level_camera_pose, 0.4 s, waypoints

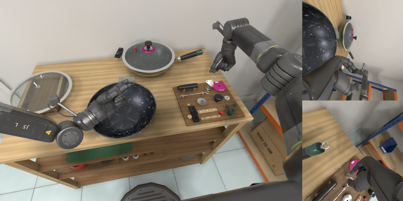R 319 509 589, -44 87 -22, 78 49 38, 6, tips 15 31 125, 15 62 125, 6 44 75, -10 40 66, -22 39 59. L -87 361 341, 82 -48 30, -3 -57 -82, 42, tips 15 -18 124, 24 -75 125, 7 -75 125, -10 -40 66, -21 -39 60. Base. Head -10 52. Camera 630, 0 79 61, 100 0 0
R580627397456587478578549538006t500500500i500500500m500500500r500500500l500500500 L478590335582452530497443418042t500500500i500500500m500500500r500500500l500500500 B500500500 E500500

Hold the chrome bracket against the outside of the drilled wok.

R582629395457587477577549541006 Li500501500r499500500
